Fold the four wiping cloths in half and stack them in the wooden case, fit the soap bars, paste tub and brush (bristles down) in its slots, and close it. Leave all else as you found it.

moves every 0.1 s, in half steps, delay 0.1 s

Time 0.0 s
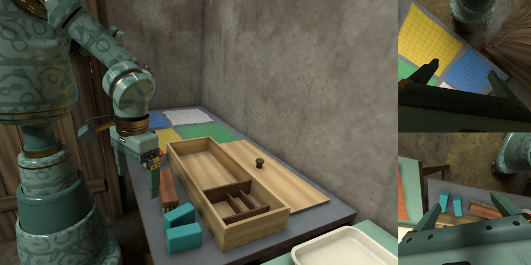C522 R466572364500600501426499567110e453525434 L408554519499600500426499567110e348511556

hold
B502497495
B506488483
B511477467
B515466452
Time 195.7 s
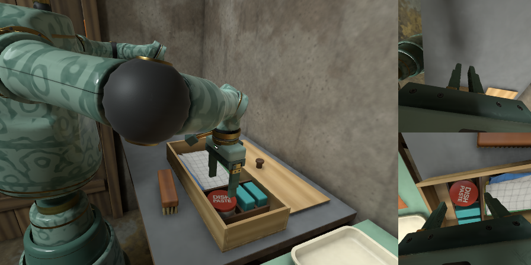C522 R515583382501600501452499588084e485510317 L453566511500600500592500539016e393514551

R479502500504474498500
R477500500505474499496
R474500501505472499500
R474500501505470499496
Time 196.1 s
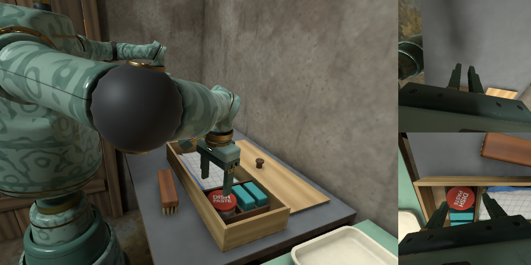C522 R511583383502600505437498578076e483511314 L453566511500600500592500539016e393514551

R471502502504468498500
R471502502504468498500
R471502502505466499500
R471500502505466499500
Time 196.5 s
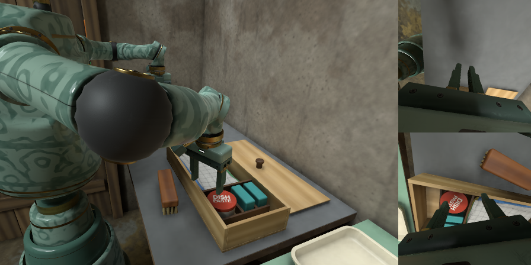C522 R505584383502600508421497561072e480513311 L453566511500600500592500539016e393514551

R471500502506466497500
R469500501506466497500
R468502500505466499500
R469502501505466499500
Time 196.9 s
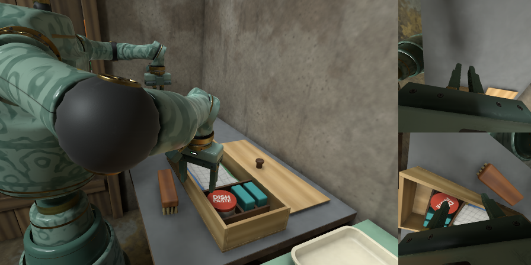C522 R499584383501599513408496539072e477514308 L453566511500600500592500539016e393514551

R471502502505466499500
R471502502506466497500
R471500502505468496500
R472500500504470498500
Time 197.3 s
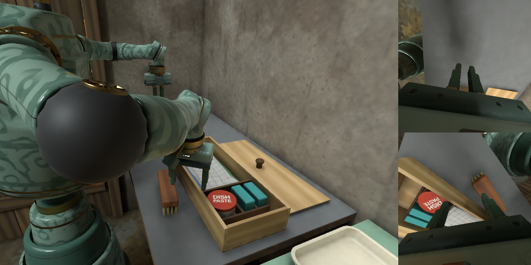C522 R493585383499599517401496515072e475515305 L453566511500600500592500539016e393514551

R472502500505472499500
R474502501505472499500
R477500500504474498500
R479500500503476499500
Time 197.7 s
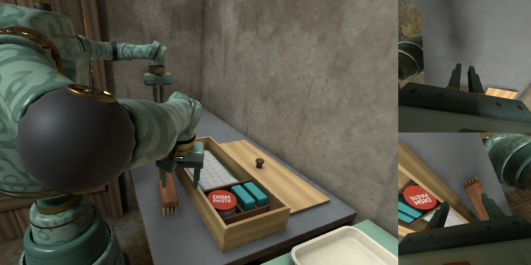C522 R487585384497598520400498494072e473515303 L453566511500600500592500539016e393514551

R481500501503478499500
R483500502503482499500
R486500501503486499500
R491500499503492499500
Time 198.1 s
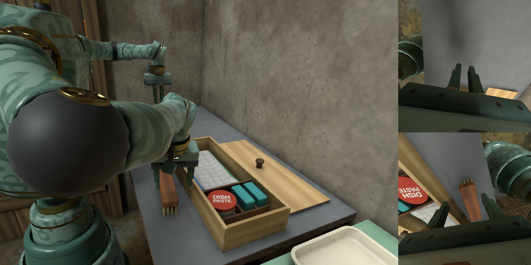C522 R484585384495598521402500478072e472516302 L453566511500600500592500539016e393514551

hold
R500500500500498500500
hold
hold
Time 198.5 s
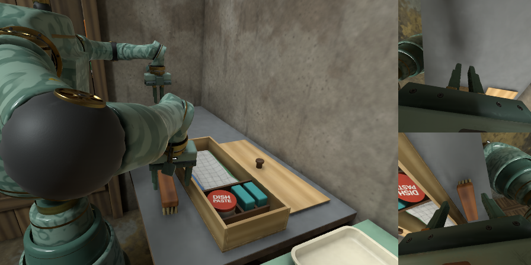C522 R483585384494597522403500474072e471516302 L453566511500600500592500539016e393514551

R496504502498502499500e506498506
R494512506e510498511
R493518508496500500500
R493522508496500500500
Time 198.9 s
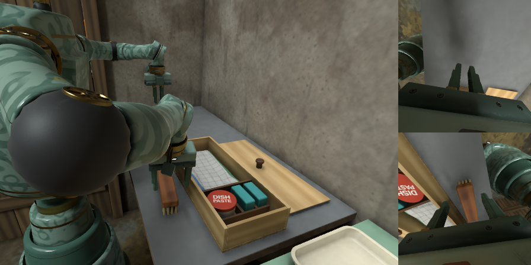C522 R482586384495598521403500474072e472516303 L453566511500600500592500539016e393514551

R493524508496500500500
R493526508497502498500
R494528506497500498500
R497528505
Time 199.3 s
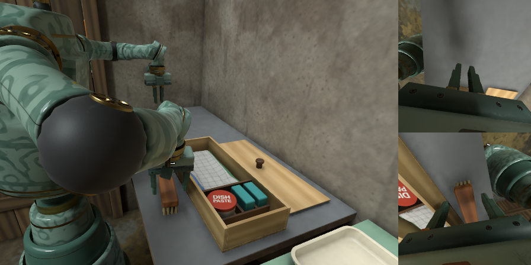C522 R481592386495598518403500474072e475518306 L453566511500600500592500539016e393514551

R499526506498500499500
R497524505
R498520503
R499516502
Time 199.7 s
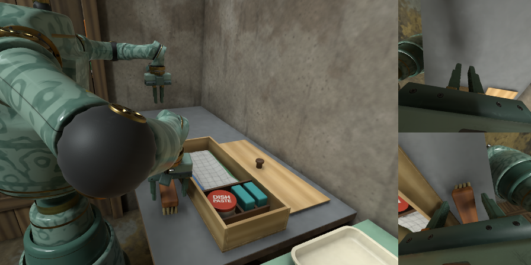C522 R480597387496598517403500475072e477521309 L453566511500600500592500539016e393514551

R498510499
hold
hold
R500498500
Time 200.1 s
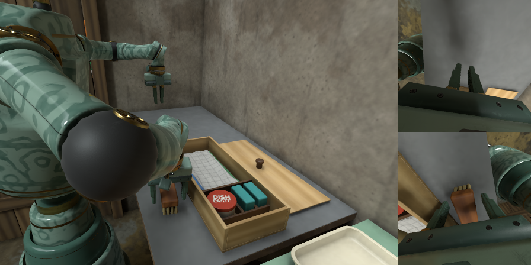C522 R480600387496598517403500475072e477522309 L453566511500600500592500539016e393514551

R500498500500500500492
R502500501
R502502501500500500492
hold
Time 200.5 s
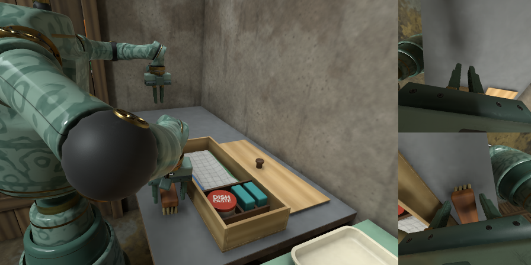C522 R480600388496598517403500475055e477522309 L453566511500600500592500539016e393514551

R500500500500500500492
hold
R500500500500500500492
hold
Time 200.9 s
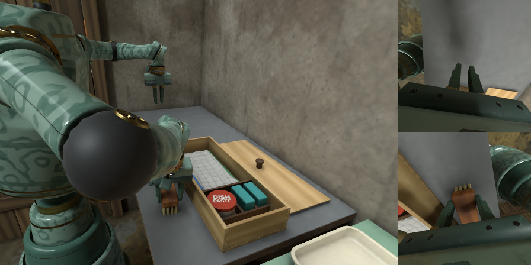C522 R481600388495598517403500475046e477523309 L453566511500600500592500539016e393514551

hold
hold
R500500500500500500492
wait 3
R498486499
R499474497
R501462498
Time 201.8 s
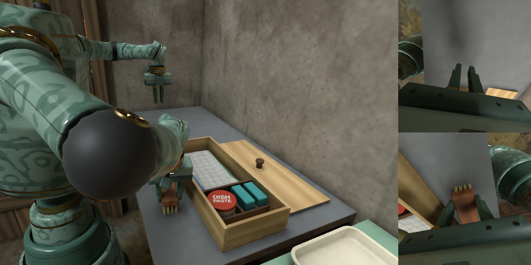C522 R481598387496598517403500474045e477522309 L453566511500600500592500539016e393514551

R501456498
R501450498
R503448495
R507446492
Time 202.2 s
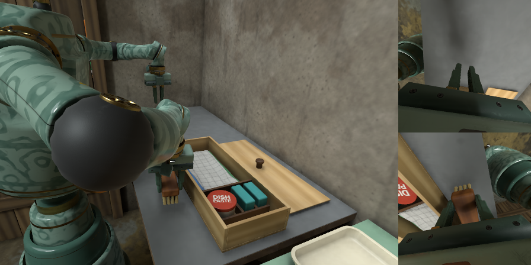C522 R481589387496599517403500474045e476518307 L453566511500600500592500539016e393514551

R508446491
R511450490
R511456490
R511462490
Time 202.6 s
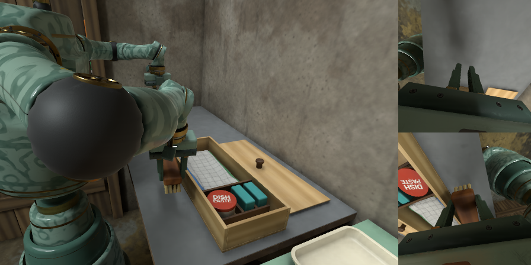C522 R483579385496599517403500474045e475513305 L453566511500600500592500539016e393514551

R508472491
R505484496
hold
hold
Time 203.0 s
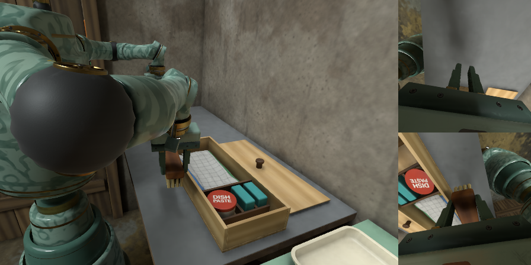C522 R484574383496599516403500474045e473511303 L453566511500600500592500539016e393514551

R500498500
R501498498502502501500
R505496496502508501500
R509494492500512500500
R514490487497516501500
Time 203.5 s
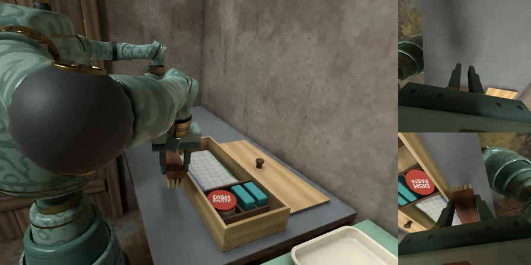C522 R485574383495598517403500477045e473511303 L453566511500600500592500539016e393514551

R517490487497520501500
R520492486497524501500
R521492484497524501500
R523490481496526502500
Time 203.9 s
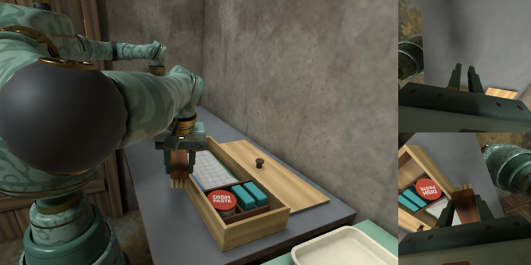C522 R489572380497599515400499491045e472510302 L453566511500600500592500539016e393514551

R524490482496528502500
R527492481497530501500
R527492481497532501500
R527492481497532501500
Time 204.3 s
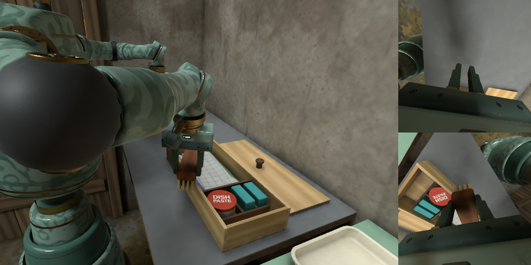C522 R494571377499599513401498511045e471509301 L453566511500600500592500539016e393514551

R529494482496534502500
R529496482496534502500
R531498483496534502500
R531498483497534501500
